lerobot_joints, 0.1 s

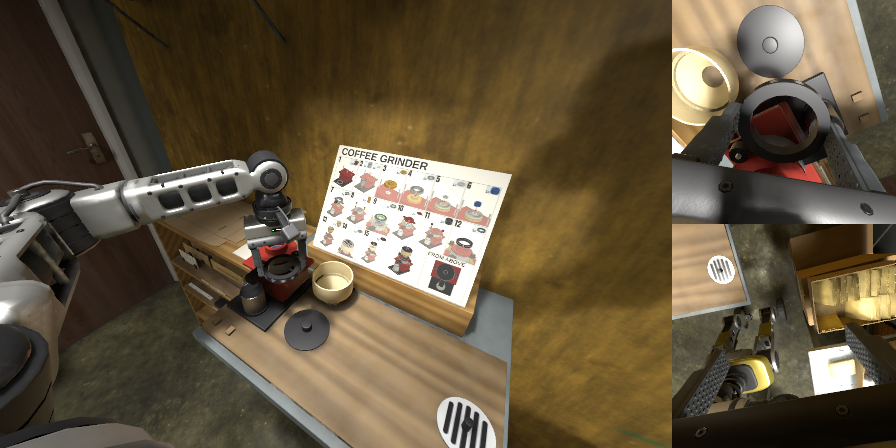R joints 169 48 -126 94 -40 115 -139, 301 -278 541, 0 0 -100, 0 -100 0, 110. L joints 67 71 -66 108 84 -95 -97, 404 348 186, 0 0 -100, -74 67 0, 77. Torso joints 475. Base. Camera 117 45 549, 72 43 -54, 51 -86 0
{"right_j1.pos": 169.3, "right_j2.pos": 48.4, "right_j3.pos": -126.5, "right_j4.pos": 94.5, "right_j5.pos": -40.4, "right_j6.pos": 115.3, "right_j7.pos": -139.2, "right_grip.pos": 100, "left_j1.pos": 67.5, "left_j2.pos": 71.1, "left_j3.pos": -65.9, "left_j4.pos": 108.0, "left_j5.pos": 84.3, "left_j6.pos": -94.7, "left_j7.pos": -96.9, "left_grip.pos": 70, "t1.pos": 475.3, "forward.pos": 0.0, "left.pos": 0.0, "turn_left.pos": 0.0}

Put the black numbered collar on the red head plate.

{"right_j1.pos": 169.3, "right_j2.pos": 48.4, "right_j3.pos": -126.5, "right_j4.pos": 94.5, "right_j5.pos": -40.5, "right_j6.pos": 115.3, "right_j7.pos": -139.2, "right_grip.pos": 100, "left_j1.pos": 70.4, "left_j2.pos": 68.7, "left_j3.pos": -65.2, "left_j4.pos": 95.7, "left_j5.pos": 83.7, "left_j6.pos": -97.0, "left_j7.pos": -106.8, "left_grip.pos": 61, "t1.pos": 475.7, "forward.pos": 0.0, "left.pos": 0.0, "turn_left.pos": 0.0}
